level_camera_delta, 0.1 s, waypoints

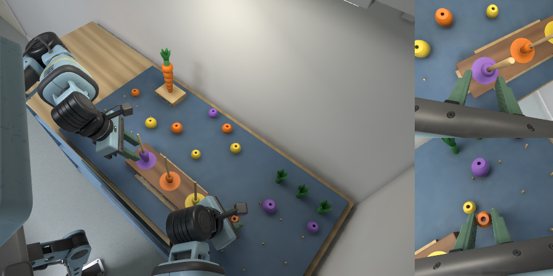R 88 716 214, 52 80 29, 48 1 -88, 25. L -187 673 396, 46 88 6, 16 -1 -99, 40. Base. Camera 774, 2 84 55, 100 -3 0

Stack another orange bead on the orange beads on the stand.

R490428508500501500498 L475493560500500500500 B500501500
